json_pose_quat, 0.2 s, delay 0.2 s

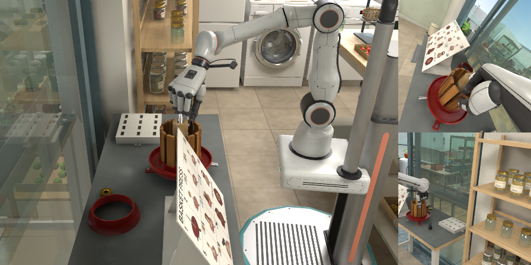R 534 166 176, 5 11 -99, 42 90 12, 0, tips 21 52 176, 23 79 178, 9 64 89, -15 61 79, -31 60 72. Base. Camera 388 1469 870, 7 -87 -49, -99 -10 2
{"arm": {"position": [0.534, 0.166, 0.176], "rotation": [0.015, 0.219, 0.974, 0.059], "gripper": 0.000, "thumb": [0.021, 0.052, 0.176], "index": [0.023, 0.079, 0.178], "middle": [0.009, 0.064, 0.089], "ring": [-0.015, 0.061, 0.079], "little": [-0.031, 0.060, 0.072]}, "base": [0.000, 0.000, 0.000]}

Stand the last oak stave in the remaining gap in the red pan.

{"arm": {"position": [0.534, 0.166, 0.174], "rotation": [0.018, 0.220, 0.973, 0.067], "thumb": [0.023, 0.057, 0.175], "index": [0.024, 0.073, 0.176], "little": [-0.030, 0.059, 0.073]}}
